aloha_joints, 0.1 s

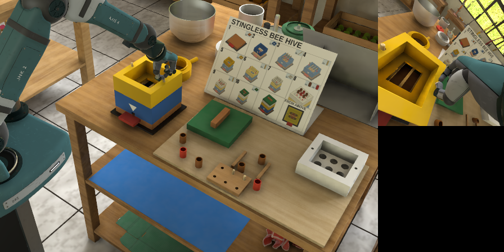R joints -78 34 96 15 0, 169 610 173, -1 -4 -100, 21 98 -5, 0, tips 18 35 107, 19 53 108, 6 44 64. Torso joints 708. Base. Camera 850 -429 1053, -37 66 -66, 86 52 4
[-1.370, 0.602, 1.683, 0.258, 0.008, 0.00, 0.018, 0.035, 0.107, 0.019, 0.053, 0.108, 0.006, 0.044, 0.064, 0.708, 0.000, 0.000, 0.000]

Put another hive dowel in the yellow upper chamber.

[-1.369, 0.604, 1.685, 0.252, 0.007, 0.00, 0.018, 0.038, 0.105, 0.019, 0.050, 0.106, 0.006, 0.044, 0.064, 0.708, 0.000, 0.000, 0.000]
